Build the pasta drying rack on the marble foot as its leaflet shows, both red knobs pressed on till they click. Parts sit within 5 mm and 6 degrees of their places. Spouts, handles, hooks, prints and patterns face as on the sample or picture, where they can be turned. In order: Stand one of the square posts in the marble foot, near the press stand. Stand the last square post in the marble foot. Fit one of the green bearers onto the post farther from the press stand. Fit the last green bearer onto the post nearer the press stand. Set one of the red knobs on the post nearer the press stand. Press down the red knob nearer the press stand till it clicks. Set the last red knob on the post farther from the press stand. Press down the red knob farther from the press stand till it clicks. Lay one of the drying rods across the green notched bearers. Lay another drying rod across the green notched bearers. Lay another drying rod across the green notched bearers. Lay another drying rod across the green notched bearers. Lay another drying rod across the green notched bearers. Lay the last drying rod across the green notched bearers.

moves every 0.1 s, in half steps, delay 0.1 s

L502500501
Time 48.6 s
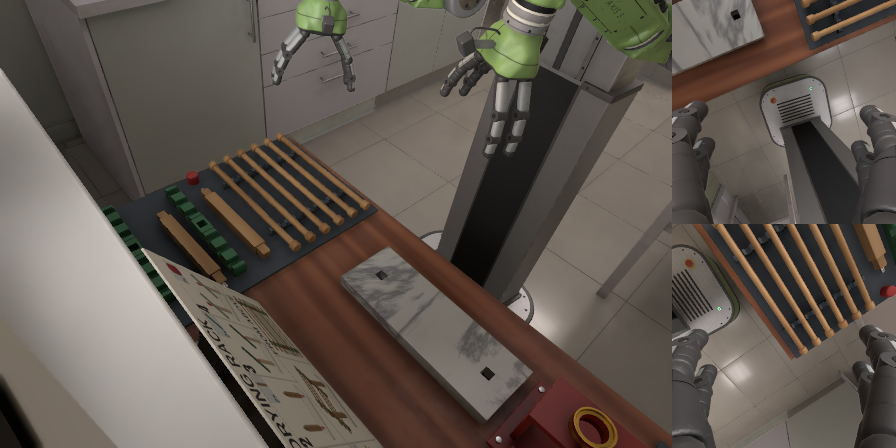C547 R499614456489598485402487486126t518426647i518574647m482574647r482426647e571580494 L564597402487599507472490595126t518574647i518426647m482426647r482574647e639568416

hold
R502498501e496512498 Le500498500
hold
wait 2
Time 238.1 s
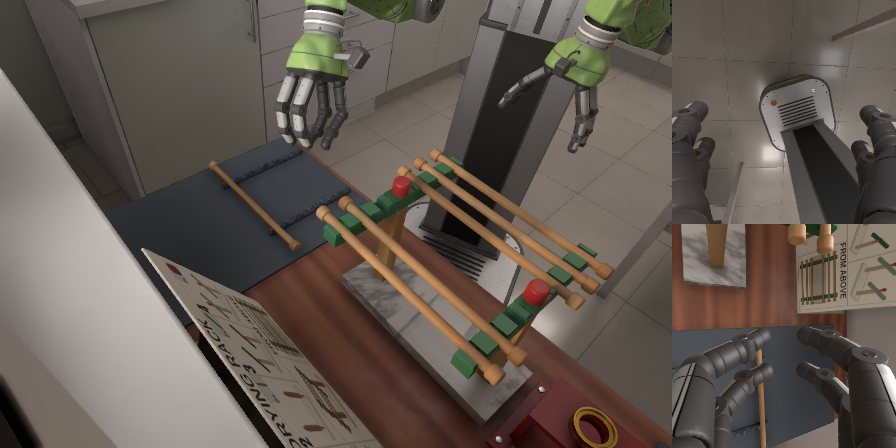C547 R497606395489586450431457442022t518481647i518519646m482519647r482481646e548580483 L604612425486599501433490574126t518574647i518426647m482426647r482574647e666584470

R428558551517510512500
R434566549516510510500
R441574548514510512500
R452584543515508513500
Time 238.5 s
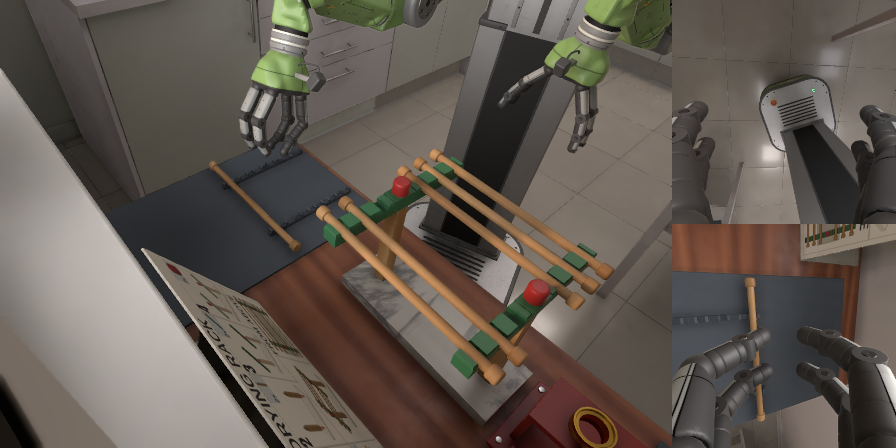C547 R480619406479590461430459441022t518481647i518519646m482519647r482481646e544583484 L604612425486599501433490574126t518574647i518426647m482426647r482574647e666584470

R462590535514508512500
R473590527510506510500
R485584520508504507500
R495570509
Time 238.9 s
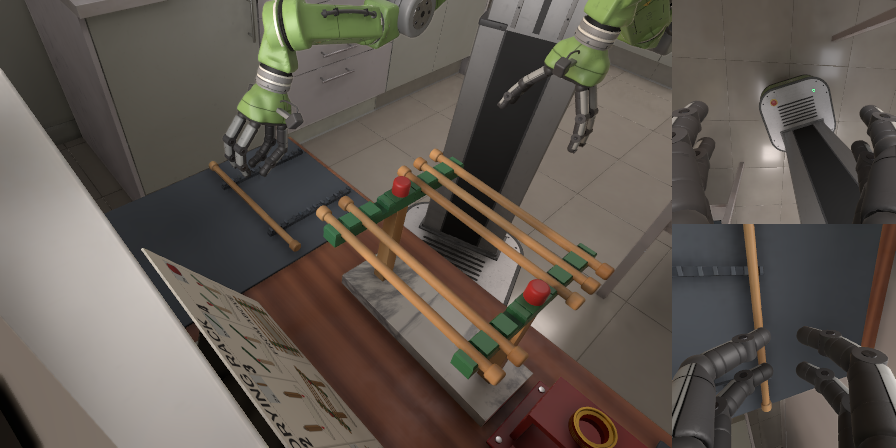C547 R471638414471591472430460441022t518481647i518519646m482519647r482481646e544588485 L604612425486599501433490574126t518574647i518426647m482426647r482574647e666584470

R500550503
R503528500
R503510500
hold
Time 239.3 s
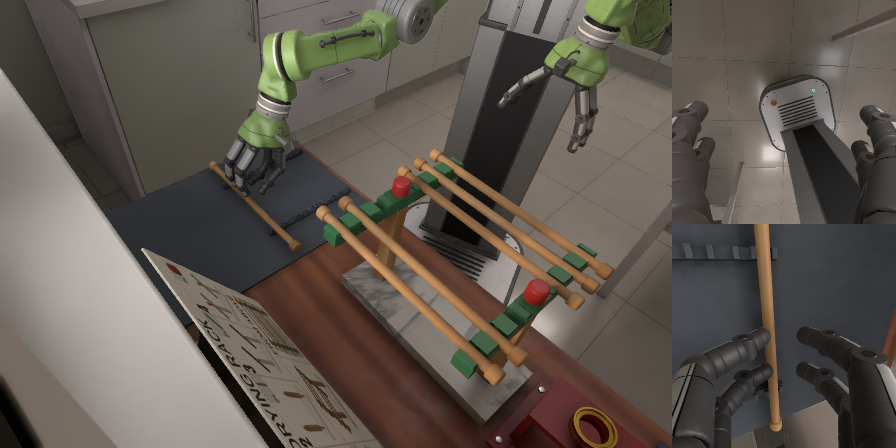C547 R470649415470592474430460441022t518481647i518519646m482519647r482481646e544591486 L604612425486599501433490574126t518574647i518426647m482426647r482574647e666584470

hold
R501498502
hold
R501504502
R502516499
R502526499
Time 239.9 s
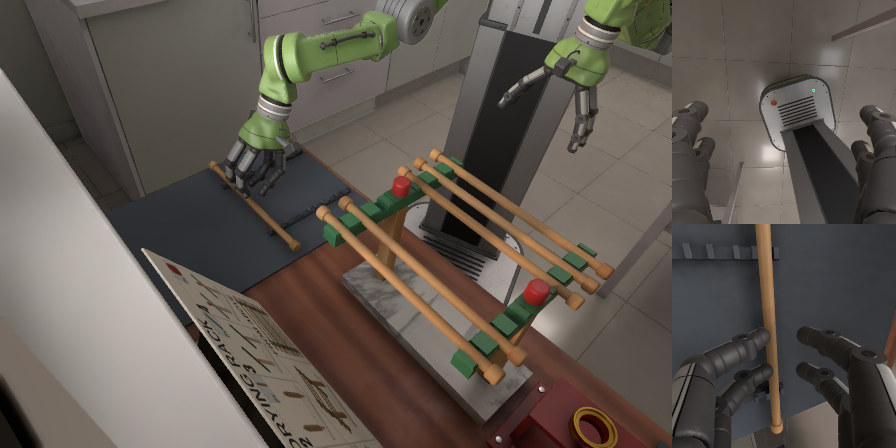C547 R470650415470591474430460441022t518481647i518519646m482519647r482481646e544592486 L604612425486599501433490574126t518574647i518426647m482426647r482574647e666584470

R500532500
R501534502
R501528502500500503500
R503516500
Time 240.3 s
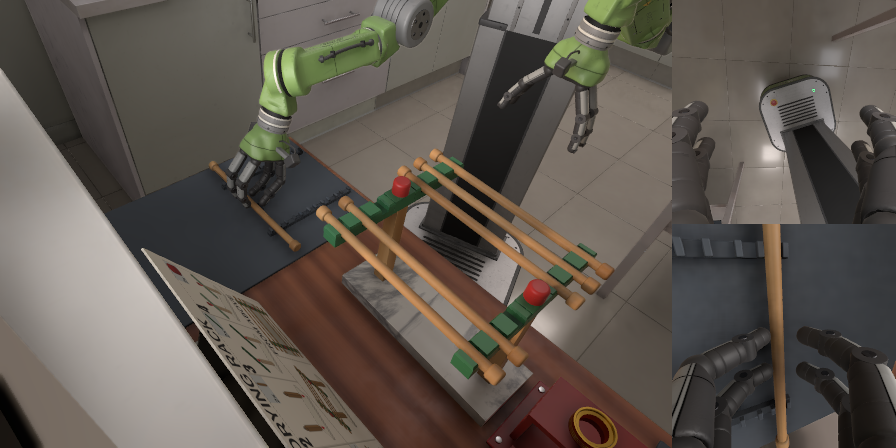C547 R470657415470592474430460441022t518481647i518519646m482519647r482481646e544593485 L604612425486599501433490574126t518574647i518426647m482426647r482574647e666584470

R503506500
R501502502
hold
hold
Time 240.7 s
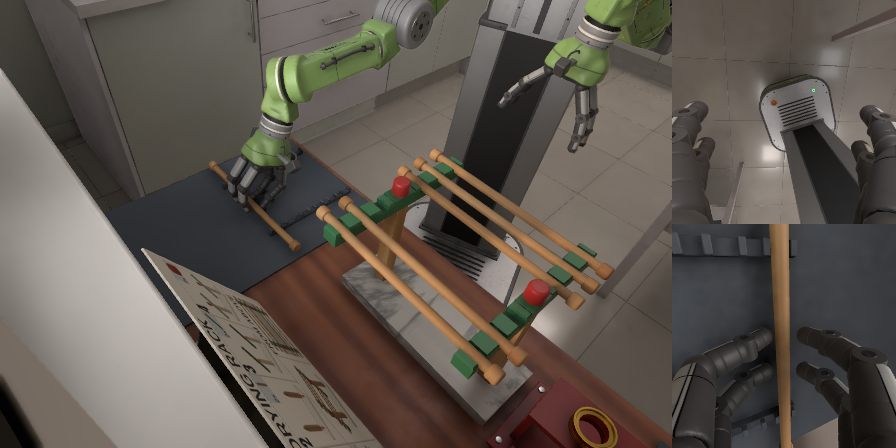C547 R470659415469591473431459441021t518483646i518519646m482519647r482481646e544594485 L604612425486599501433490574126t518574647i518426647m482426647r482574647e666584470

Rt500503501i500495500m500494500r500505500
hold
Rt500504500i500495500m500494499r500505500
Rt500505500i500495500m500494499r500505500
Ri500495500m500494500r500505500
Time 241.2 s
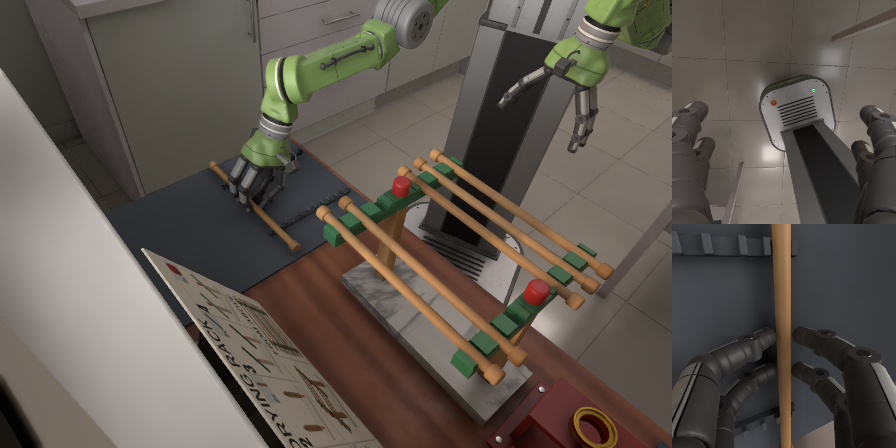C547 R470659415469591474431459441013t518486646i518515647m482514647r482486646e544594485 L604612425486599501433490574126t518574647i518426647m482426647r482574647e666584470

Rt501500500i500499500m500498500r500501500
Rt500504498i500493497m500492497r500507497
Rt500509496i500487494m500486493r500513494
Rt500512494i500484492m500483491r500517492
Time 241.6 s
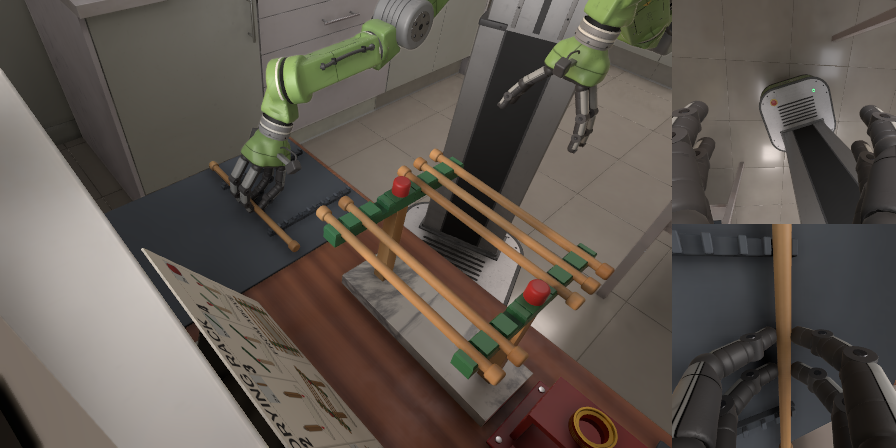C547 R470659415469591474431459441009t519488647i518513647m482512647r482487647e544594485 L604612425486599501433490574126t518574647i518426647m482426647r482574647e666584470

Rt500511495i500485493m500484492
Rr500516493
hold
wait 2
R501484502
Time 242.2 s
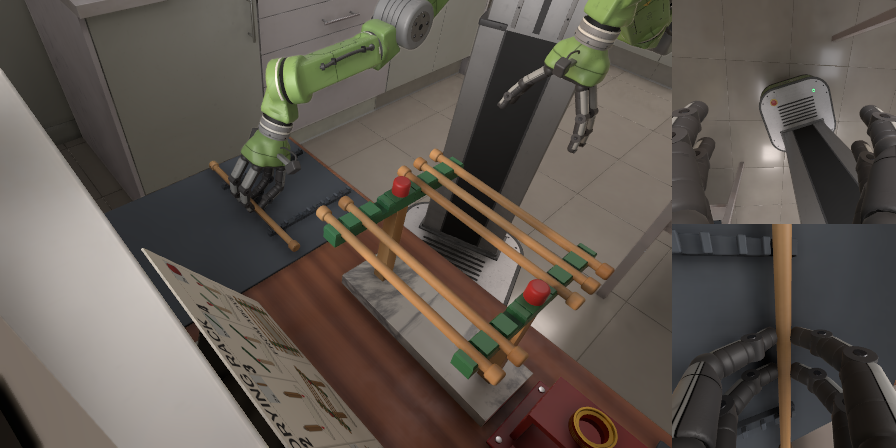C547 R470659415469591474431459441008t519489646i518512646m482511646r482488646e544594485 L604612425486599501433490574126t518574647i518426647m482426647r482574647e666584470

R501466502e500498500
R502442499e501494502
R504422499
R506402495498500501500
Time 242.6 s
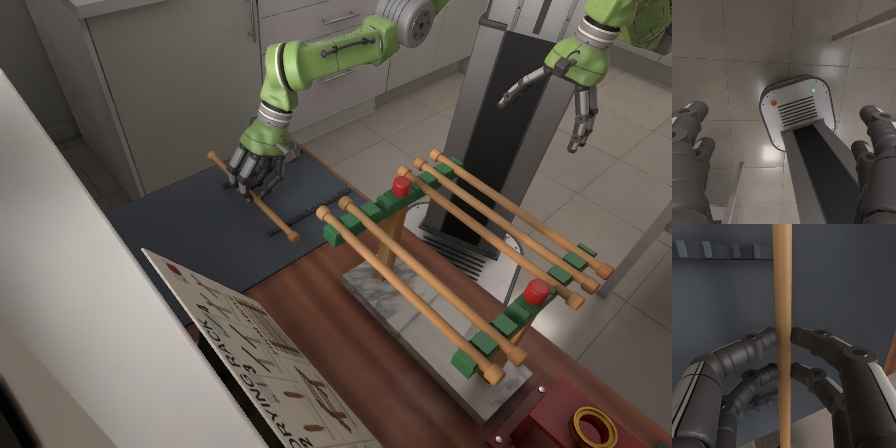C547 R470650415468591473431459441008t519489646i518512646m482511646r482488646e544593486 L604612425486599501433490574126t518574647i518426647m482426647r482574647e666584470

R511392491498502501500
R517388486498502501500
R522388480497500502500
R529392472497500502500
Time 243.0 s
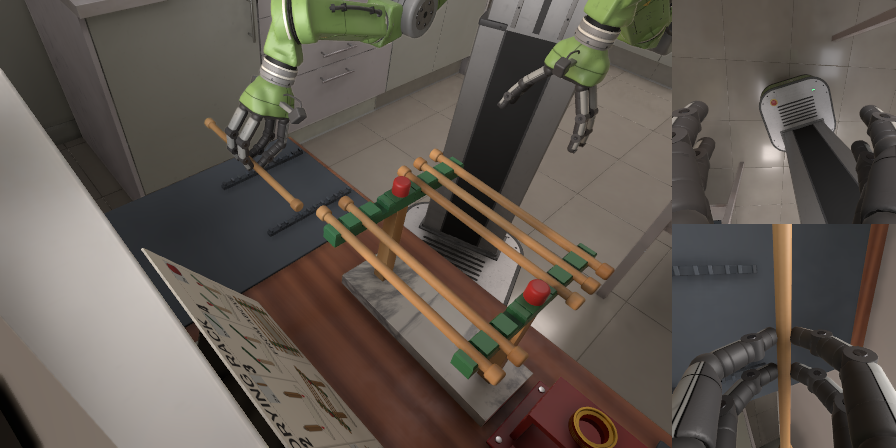C547 R472628412467590472431457442008t519489646i518512646m482511646r482488646e545588485 L604612425486599501433490574126t518574647i518426647m482426647r482574647e666584470

R535394467498502504500
R542400459
R548406455497500502500
R555416447497500502500
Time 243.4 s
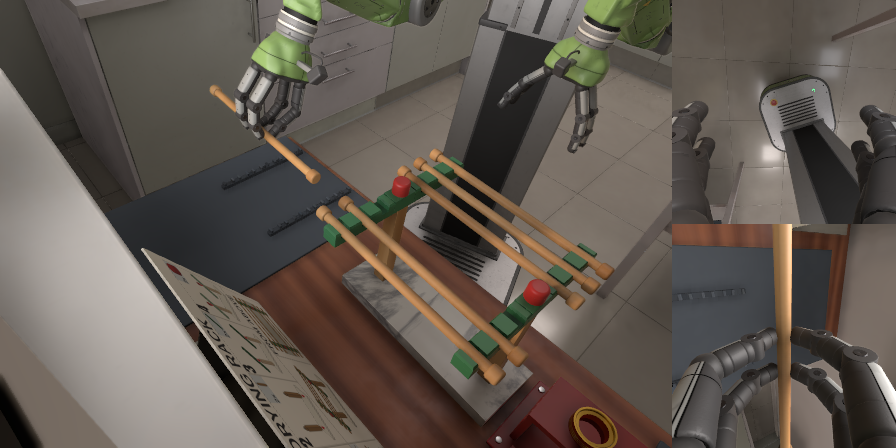C547 R480607405464589471432454443008t519489646i518512646m482511646r482488646e546580481 L604612425486599501433490574126t518574647i518426647m482426647r482574647e666584470

R563424441497500502500
R569434436498500504500
R572444433498500504500
R574458429497502502500
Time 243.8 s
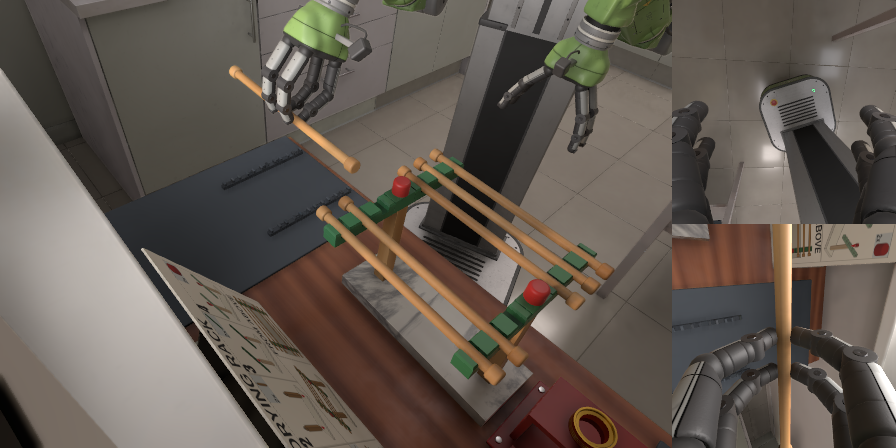C547 R493591391462587469433451444008t519489646i518512646m482511646r482488646e548572473 L604612425486599501433490574126t518574647i518426647m482426647r482574647e666584470

R579468425
R580480424497500502500e529480449
R582488423495500504500e532484450
R582500423495500504500e534486453
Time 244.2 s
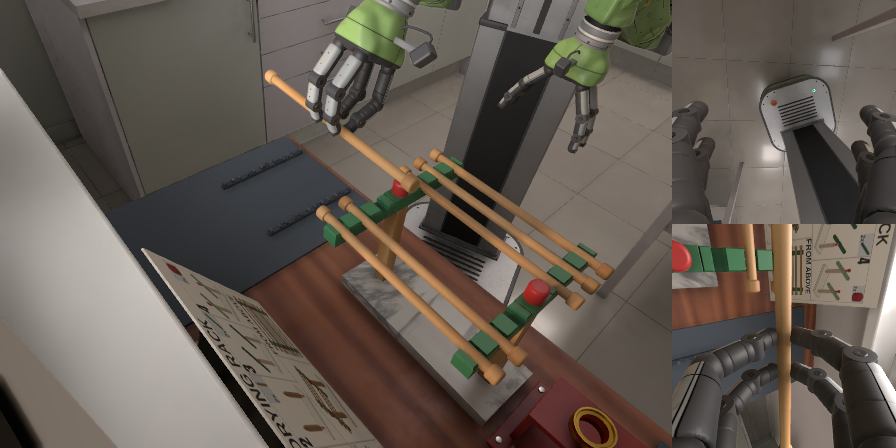C547 R510586375460586468433449446008t519489646i518512646m482511646r482488646e554566463 L604612425486599500433490574126t518574647i518426647m482426647r482574647e666584470

R582506423e536482452
R580520424497500502500e536486452
R579526425495500504500e537486453
R576538428495500504500e537488456
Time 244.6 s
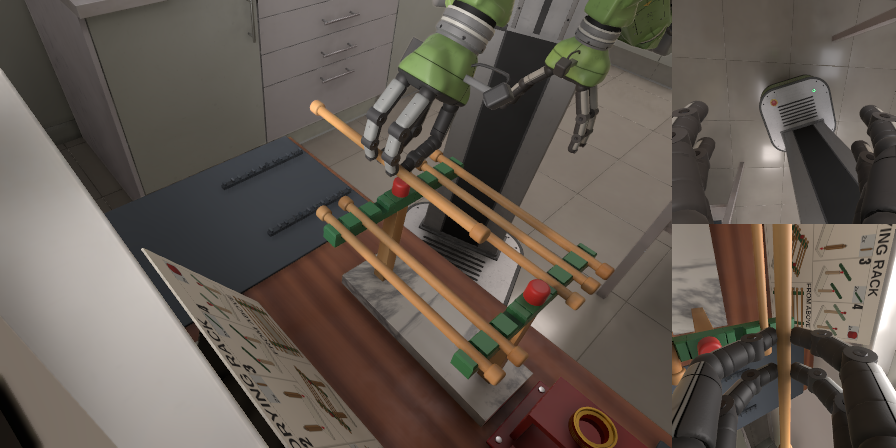C547 R527589358458585467434447447008t519489646i518512646m482511646r482488646e561562452 L605612425486599500433490574126t518574647i518426647m482426647r482574647e666584470

R571546432e534492456 Le499498498
R558554444497500502500
R545556460
R524550479
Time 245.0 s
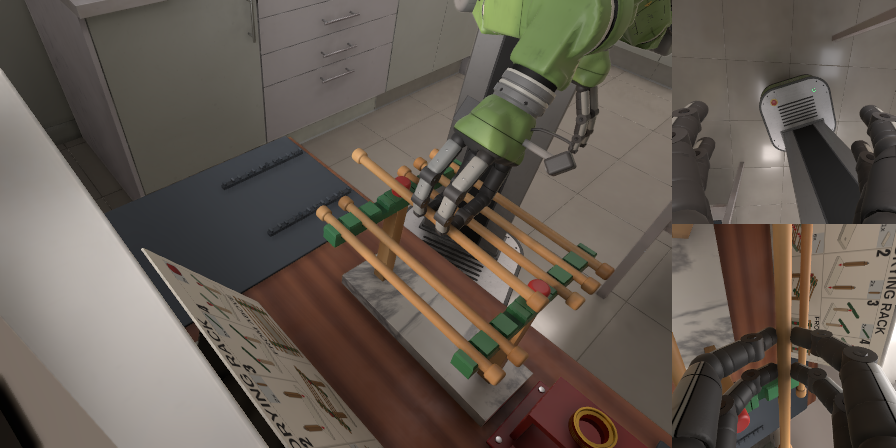C547 R541599344456583467435444448008t519489646i518512646m482511646r482488646e568560442 L605612425486599501433490574126t518574647i518426647m482426647r482574647e666584470

R508538494i501486494
R498520504
hold
hold
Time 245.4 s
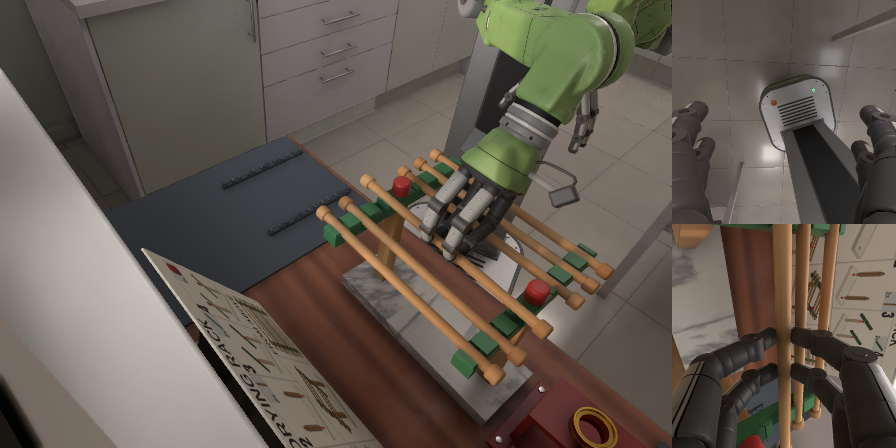C547 R543605342456583466435444448008t519489646i518512646m482511646r482488646e570562441 L605612425486599501433490574126t518574647i518426647m482426647r482574647e666584470

hold
hold
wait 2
R498500504
hold
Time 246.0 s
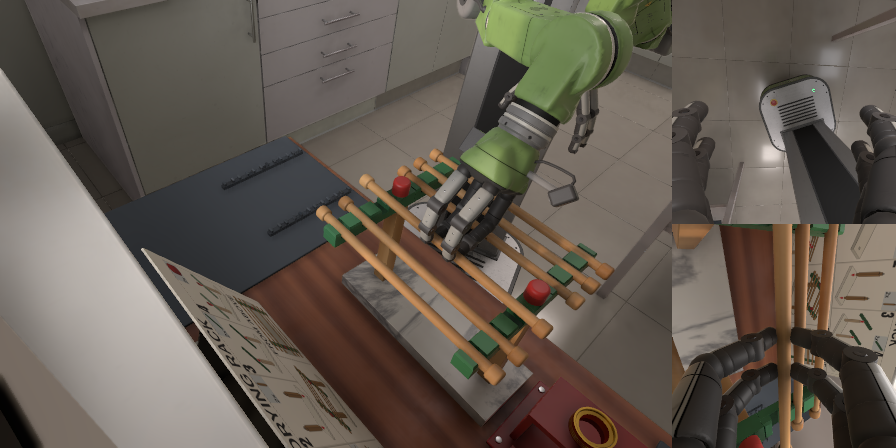C547 R543605342456583466435444448008t519489646i518512646m482511646r482488646e570562441 L605612425486599501433490574126t518574647i518426647m482426647r482574647e666584470

hold
hold
R500508503500498500500
R500520503
R501524504
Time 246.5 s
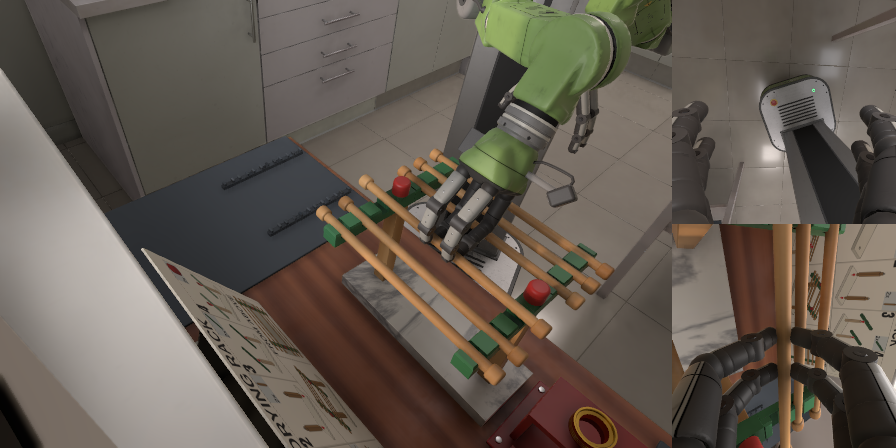C547 R543606342456583466435444448008t519489646i518512646m482511646r482488646e570562441 L605612425486599501433490574126t518574647i518426647m482426647r482574647e666584470

R501518502
R500510503
R500502503
Ri501487495m501485494
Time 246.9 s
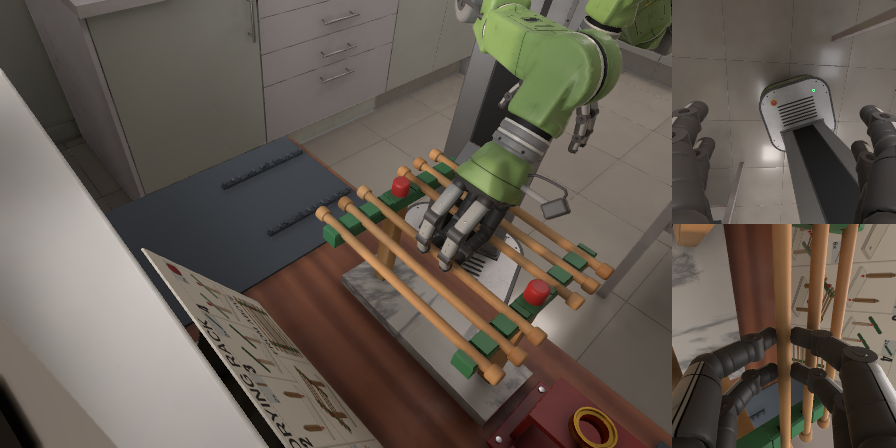C547 R543611342456583465436444448008t519489646i518512646m482511646r482488646e570564441 L605612425486599501433490574126t518574647i518426647m482426647r482574647e666584470

hold
Rt500508496i501490496m501489495r501513494
Rt500503499i500496499m500496499r500504499
Rt500499500i500501500m500500499r500499500
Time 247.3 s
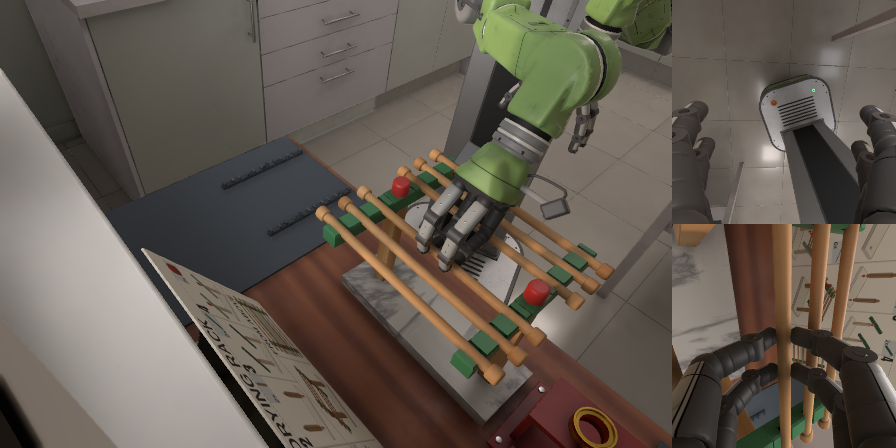C547 R543611342456583465436444448008t519489646i518512646m482512646r482488646e570564441 L605612425486599501433490574126t518574647i518426647m482426647r482574647e666584470

Rt500499500m500501500r500499500
Rt500498500i500502500m500501500r500498500
Rt500498500i500502500m500502500r500498500
Rt500496500i500504500m500505500r500496500
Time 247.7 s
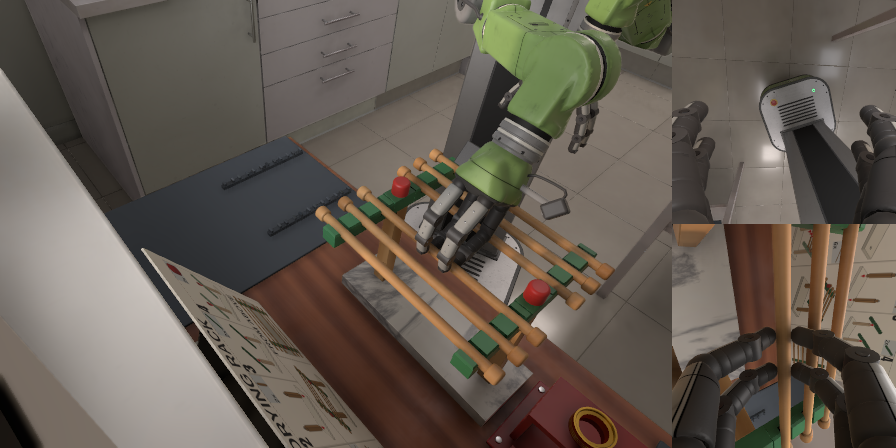C547 R543611342456583465436444448013t519486646i518514646m482513647r482486647e570564441 L605612425486599501433490574126t518574647i518426647m482426647r482574647e666584470

Rt500496500
Ri500503500r500497500
hold
Rm500501500
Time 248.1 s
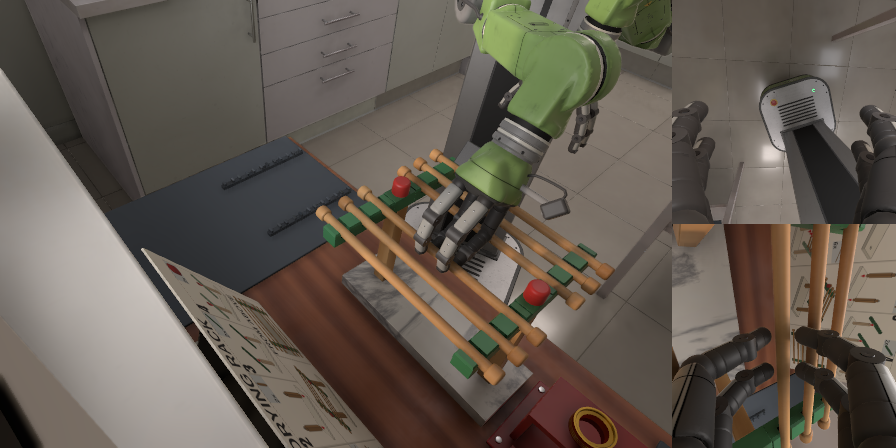C547 R543611342456583465436444448020t519482646i518517646m482518647r482482647e570564441 L605612425486599501433490574126t518574647i518426647m482426647r482574647e666584470

hold
R501496504
R505488506
R511478511
R518460519
R525446526
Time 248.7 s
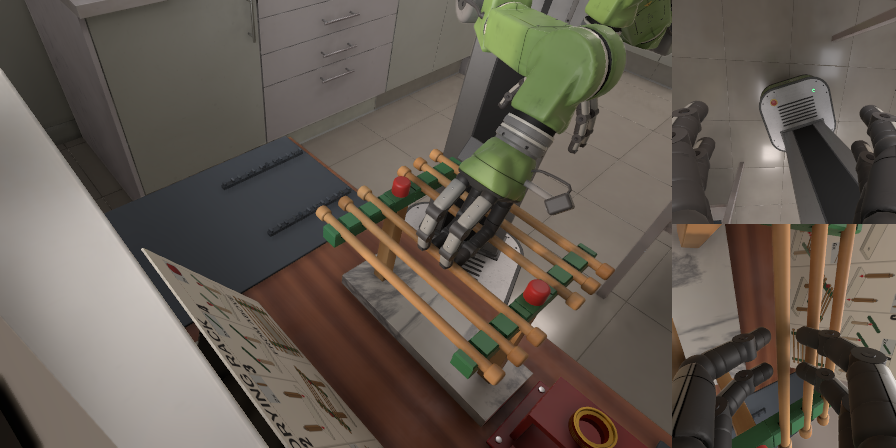C547 R544608343456583465436444448021t519482646i518518646m482519647r482481647e570564442 L605612425486599501433490574126t518574647i518426647m482426647r482574647e666584470

R533430530
R536420530
R526420523
R517428515
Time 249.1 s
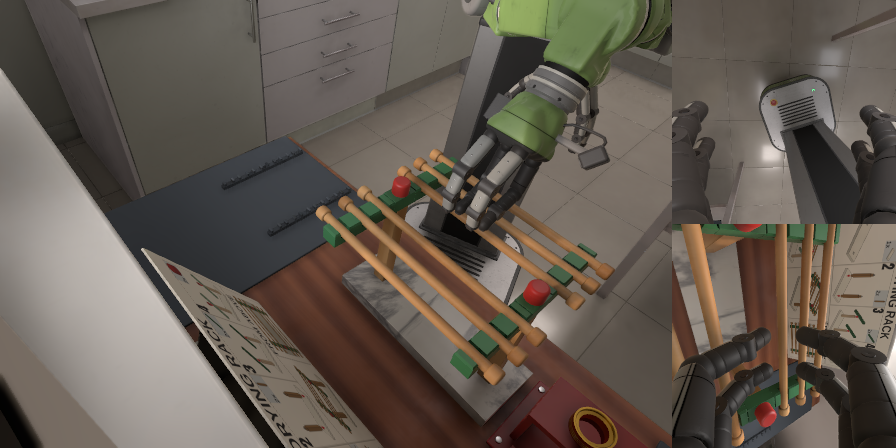C547 R551595349456583465436444448021t519482646i518518646m482519647r482481647e573561446 L605612425486599501433490574126t518574647i518426647m482426647r482574647e666584470

R506446508
R501464504
R498482504
hold
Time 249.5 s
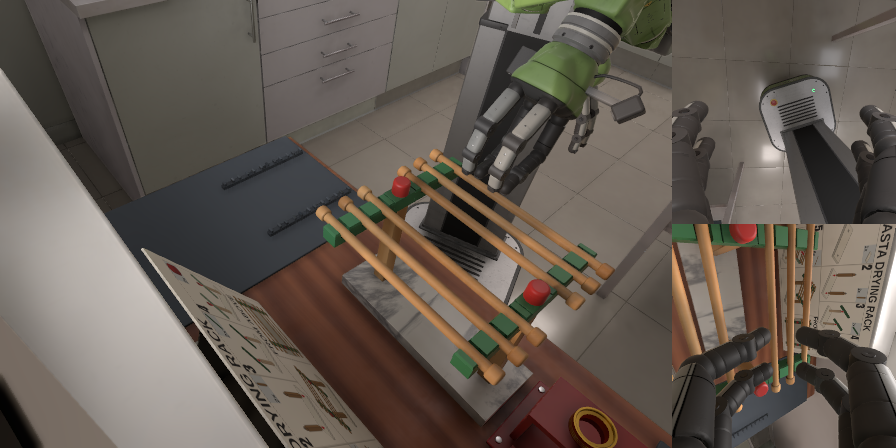C547 R553583350456583465436444448021t519482646i518518646m482519647r482481647e574556445 L605612425486599501433490574126t518574647i518426647m482426647r482574647e666584470

hold
R500498503
hold
hold
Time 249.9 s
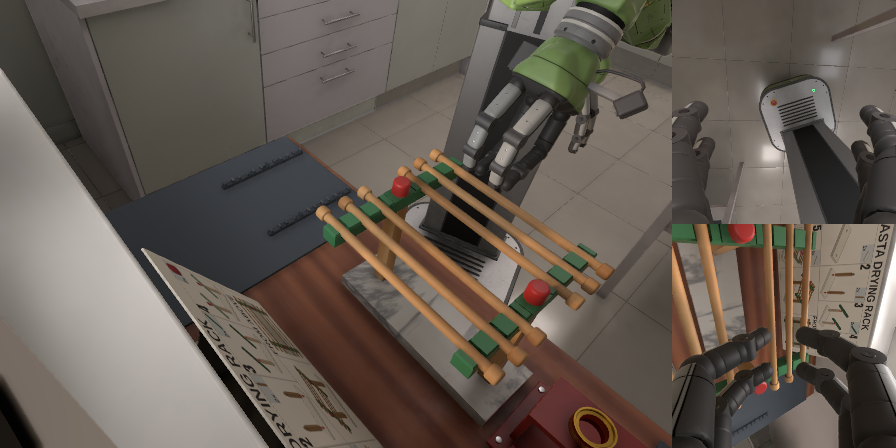C547 R553583350456583465436444448021t519482646i518518646m482519647r482481647e574555445 L605612425486599501433490574126t518574647i518426647m482426647r482574647e666584470

hold
hold
hold
hold
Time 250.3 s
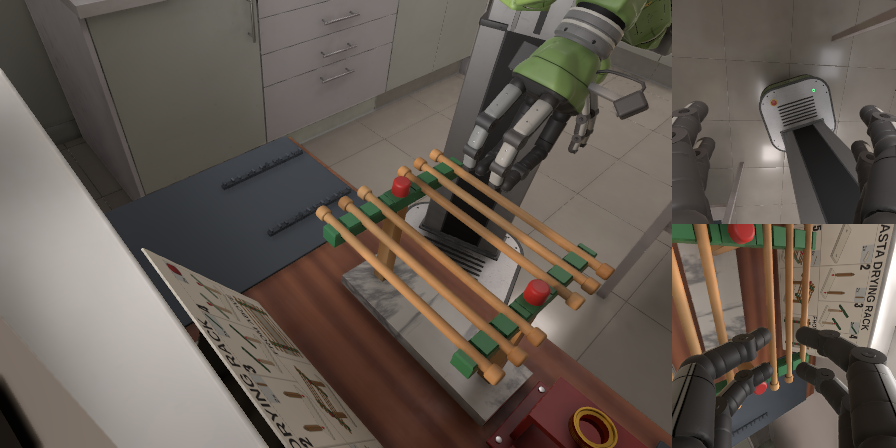C547 R553583350456583465436444448021t519482646i518518646m482519647r482481647e574555445 L605612425486599501433490574126t518574647i518426647m482426647r482574647e666584470

done
